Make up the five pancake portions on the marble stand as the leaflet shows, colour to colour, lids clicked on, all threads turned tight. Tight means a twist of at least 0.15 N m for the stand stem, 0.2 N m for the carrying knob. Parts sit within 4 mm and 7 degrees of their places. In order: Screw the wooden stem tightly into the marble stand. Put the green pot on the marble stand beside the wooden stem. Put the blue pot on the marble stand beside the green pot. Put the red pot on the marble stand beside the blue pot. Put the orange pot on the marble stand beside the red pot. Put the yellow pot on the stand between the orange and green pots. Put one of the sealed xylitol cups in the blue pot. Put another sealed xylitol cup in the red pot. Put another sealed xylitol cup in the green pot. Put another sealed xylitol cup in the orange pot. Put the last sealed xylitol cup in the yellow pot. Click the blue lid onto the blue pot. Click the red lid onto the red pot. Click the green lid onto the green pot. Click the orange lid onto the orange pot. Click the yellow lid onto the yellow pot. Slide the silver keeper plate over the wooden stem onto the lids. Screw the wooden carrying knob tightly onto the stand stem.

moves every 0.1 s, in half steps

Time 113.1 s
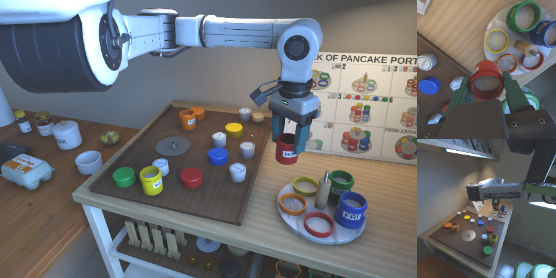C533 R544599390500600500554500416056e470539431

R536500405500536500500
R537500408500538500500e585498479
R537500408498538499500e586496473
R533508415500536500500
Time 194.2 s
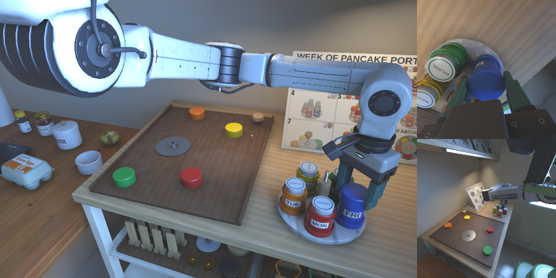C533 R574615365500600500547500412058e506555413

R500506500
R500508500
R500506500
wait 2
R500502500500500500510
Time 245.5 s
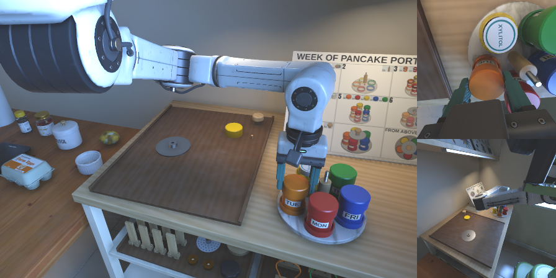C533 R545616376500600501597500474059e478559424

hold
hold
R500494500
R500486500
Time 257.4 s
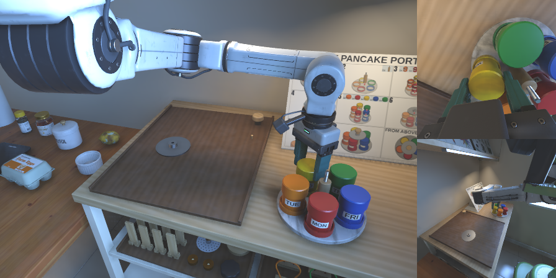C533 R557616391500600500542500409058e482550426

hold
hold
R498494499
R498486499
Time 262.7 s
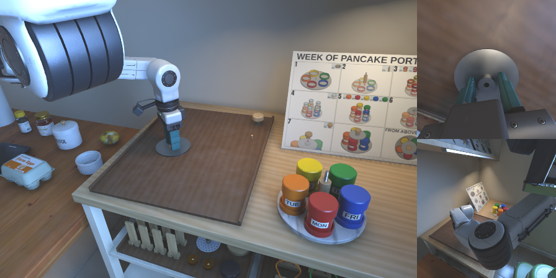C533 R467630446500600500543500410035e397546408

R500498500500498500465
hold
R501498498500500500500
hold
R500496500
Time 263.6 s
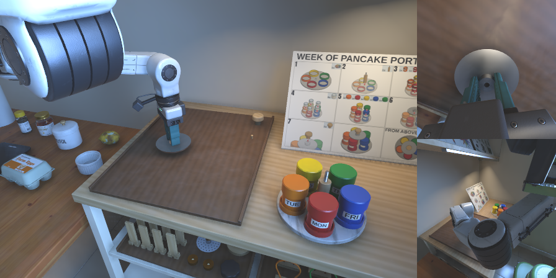C533 R468624445500600500544500410027e397544408

R547422465500502500500
R560424455e525462529
R568428450e535462535
R571434447497502501500e541474536
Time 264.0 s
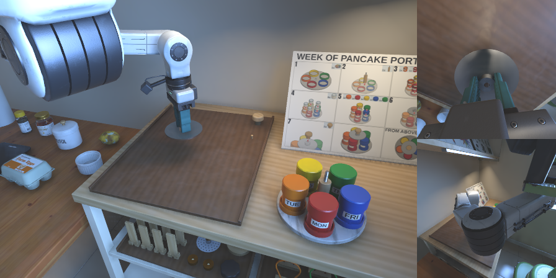C533 R480608436500600501543501410027e401536414

R575444445e553496536
R579460443500502500500
R584480438500504500500
R586492435
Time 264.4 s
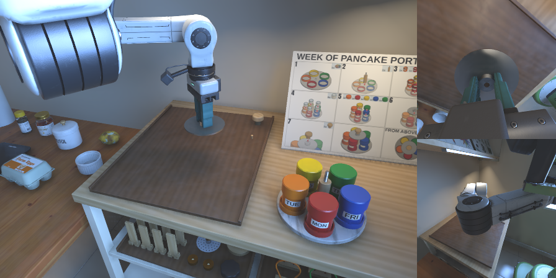C533 R496600424500600500541500409027e414536422

R586498435
R586498435501502498500e596508535
R585498437e601504530
R585498437500502500500e607508525
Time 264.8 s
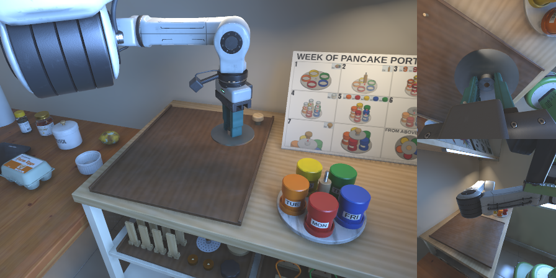C533 R514600410500600501540501408027e434538429

R586500435498502499500e609512517
R588500436498504499500
R586498435
R585498437
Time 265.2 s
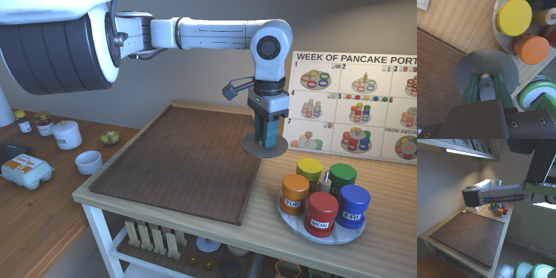C533 R533600396500600500538500408027e458540432

R585500437501502498500e612504488
R585500437e611500483
R585498437500504500500e608500476
R576498443e596502472
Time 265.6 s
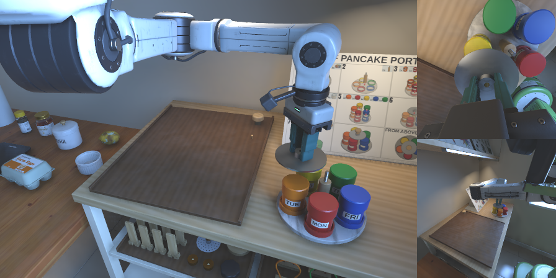C533 R551600383500600500537500407027e482541428

R564500452e577500474
R544502466
R525502482
R511502493
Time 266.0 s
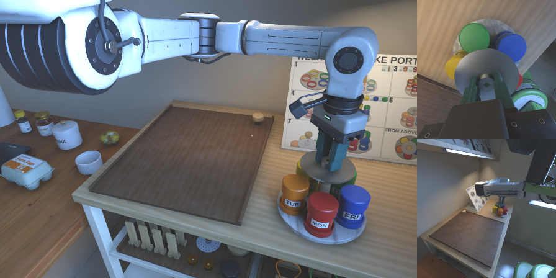C533 R561600375499600500536500407027e494541424

hold
hold
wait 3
R498498499
R497498501
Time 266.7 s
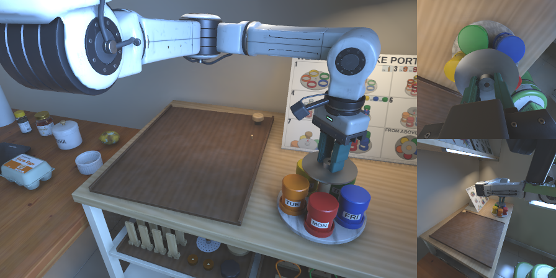C533 R561600375500600500536500407027e495542423

hold
hold
hold
R501506498
R501514498
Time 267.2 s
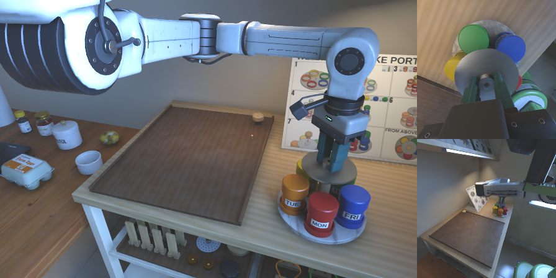C533 R561601375500600500536500407027e494542423

R498518499
R498516499
R500510500
hold
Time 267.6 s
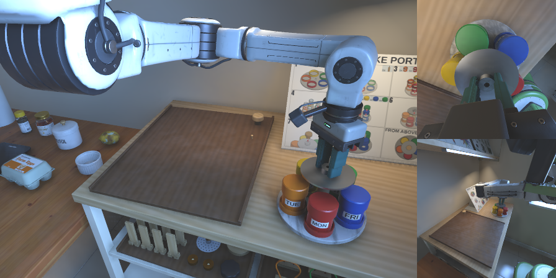C533 R561604375500600500536500407027e494544423

hold
hold
R500506500
R500512500
R500518500
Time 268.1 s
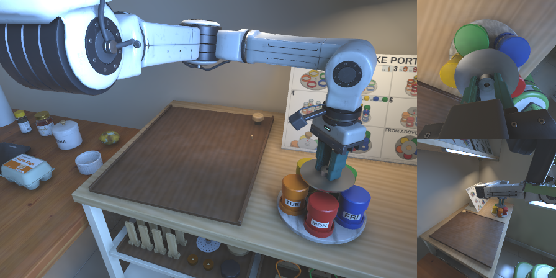C533 R561606375500600500536500407027e494545423

R500522500
R500520500
R498516499
R498508499
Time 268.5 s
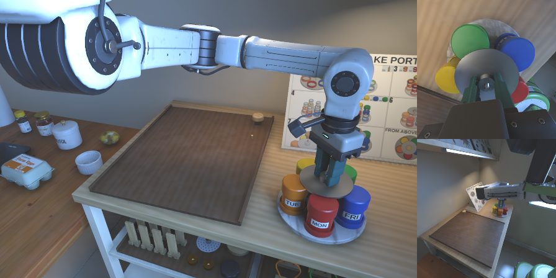C533 R561610375500600500536500407027e494547422

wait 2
R500502500500502500527
hold
R500502500500500500500
hold
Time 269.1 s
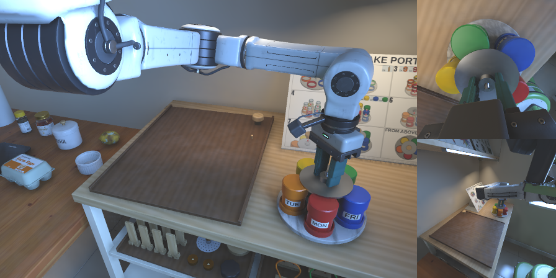C533 R561610375500600500536500407035e494547422

R498500499
hold
hold
R500500500
R500494500
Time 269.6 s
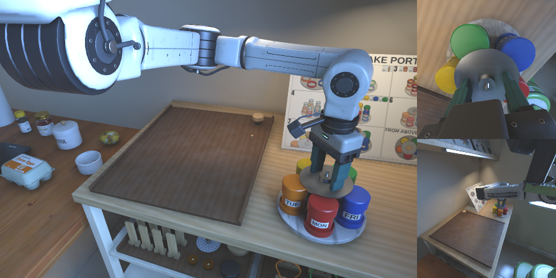C533 R561610375500600500536500407054e494548422

R500486500
R500470500
R499456502e503470507
R494456513
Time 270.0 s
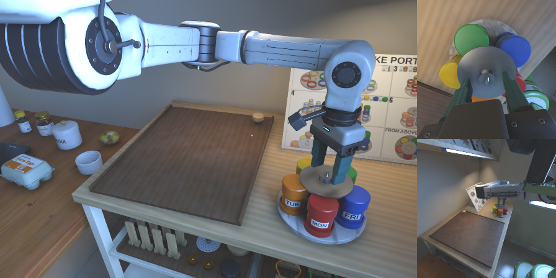C533 R561605375500600500536500407054e494544423

R489474531
R481490554
R473496575500498500500
R468498593
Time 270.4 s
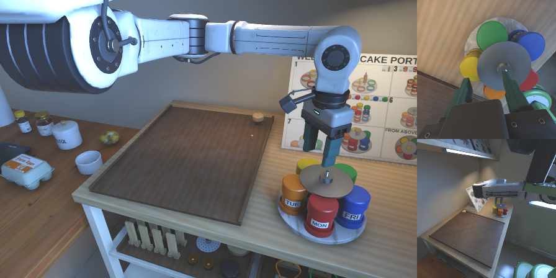C533 R557601386500600500536500407054e486542427

R467500601e428488522
R468500607500498500500e433486518
R468500607e438488514
R471500606
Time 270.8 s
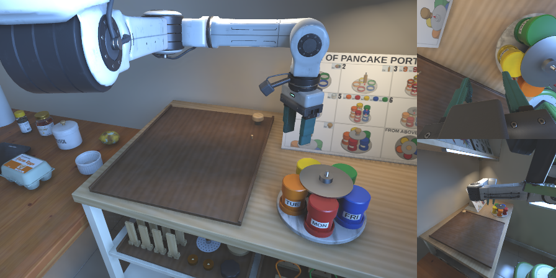C533 R551601408500600500537500407054e471540431

R473498607502498501500
R474498608
R477500608500498500500e467490504
R478504606e477492503
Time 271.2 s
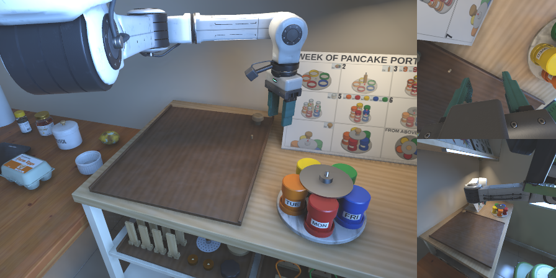C533 R545601431500600499538500408054e463538432

R480512607e486498501
R483526606503498499500e498508499
R486542601e511516497
R486554597e519522495
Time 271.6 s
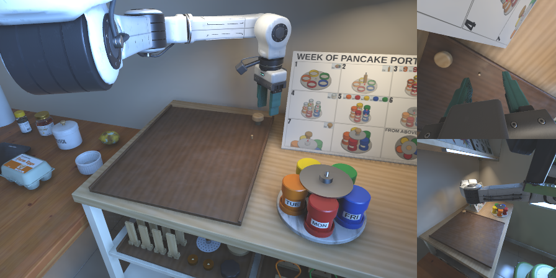C533 R542605451500600500539500408054e462540432

R489558596500498500500e528524491
R490554590
R493544578
R495530558
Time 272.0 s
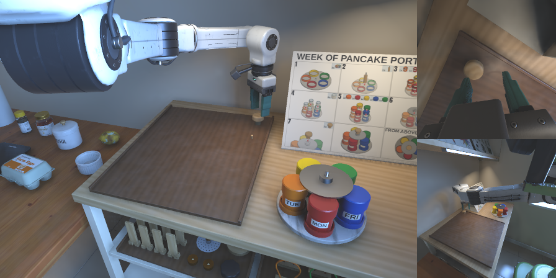C533 R539618473500600499540499408054e470544430

R498514534
R502504513
R502500504
hold
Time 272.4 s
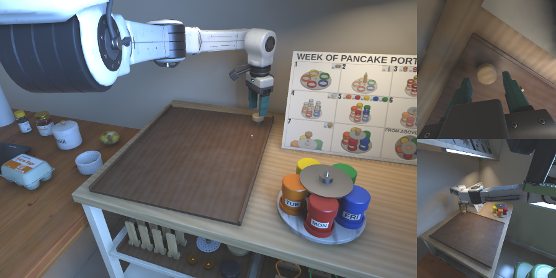C533 R538620477500600499540499408054e473545429

hold
hold
hold
R500506500
R500516500
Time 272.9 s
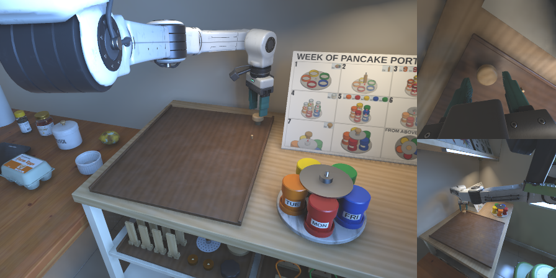C533 R539621477500600500540500408054e474545429

R501526498
R501532498
R500530500
R498522499
